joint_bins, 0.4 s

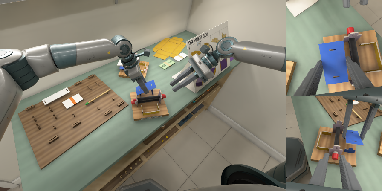R joints 83 73 -90 111 -57 57 119, 526 -275 130, 5 70 -71, 100 -7 0, 28. L joints 87 8 -93 86 -86 65 -19, 601 -149 83, -3 -38 -93, -100 7 0, 59. Torso joints 656. Base. Camera 131 -21 578, 63 -16 -76, -24 -97 0

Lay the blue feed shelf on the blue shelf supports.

128 128 128 128 128 128 128 55 127 128 128 127 128 128 125 108 128 128 128 128
